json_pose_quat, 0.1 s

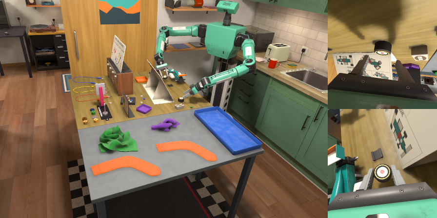R 616 -245 64, 18 65 -74, 83 -50 -25, 45. L 771 129 64, 42 -63 -65, 84 54 2, 71. Base. Camera 2180 1169 954, -64 -57 -51, -69 72 6
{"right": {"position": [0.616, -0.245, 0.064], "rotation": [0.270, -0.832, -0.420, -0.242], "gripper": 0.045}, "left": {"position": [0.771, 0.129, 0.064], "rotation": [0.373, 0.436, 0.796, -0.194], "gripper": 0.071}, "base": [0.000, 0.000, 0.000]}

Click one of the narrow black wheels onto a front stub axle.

{"right": {"position": [0.608, -0.258, 0.070], "rotation": [0.270, -0.870, -0.368, -0.188], "gripper": 0.035}, "left": {"rotation": [0.374, 0.436, 0.795, -0.195]}}
